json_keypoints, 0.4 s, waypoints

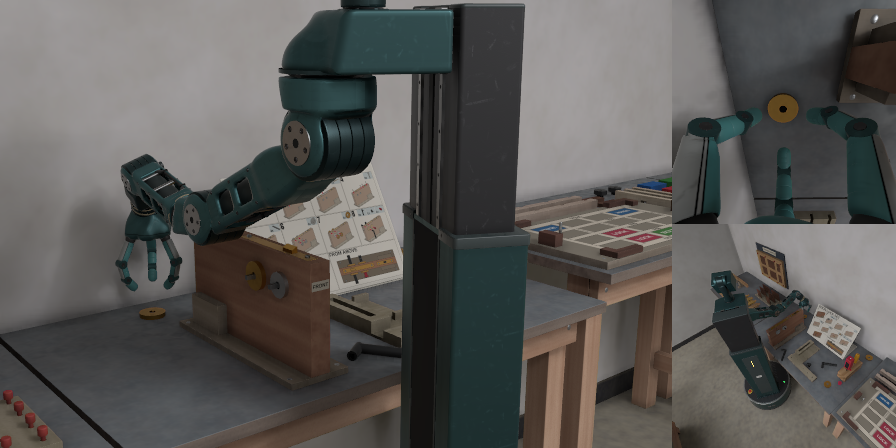R 328 -573 77, 0 1 -100, 8 100 1, 60, tips 0 -38 153, 33 19 152, -33 19 152. Base. Camera 324 1139 592, -21 -95 -23, -98 22 0
{"arm": {"points": [328.7, -574.2, 197.2, 325.1, -613.6, 76.9, 331.5, -533.4, 77.4], "thumb": [0.0, -38.4, 152.7], "index": [33.4, 19.3, 152.1], "middle": [-33.4, 19.3, 152.3]}, "base": [0.0, 0.0, 0.000]}

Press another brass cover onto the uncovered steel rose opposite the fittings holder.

{"arm": {"points": [328.9, -574.3, 194.2, 325.1, -614.0, 74.1, 331.6, -533.8, 74.3], "index": [33.8, 19.3, 152.3], "middle": [-34.4, 19.5, 152.5]}}
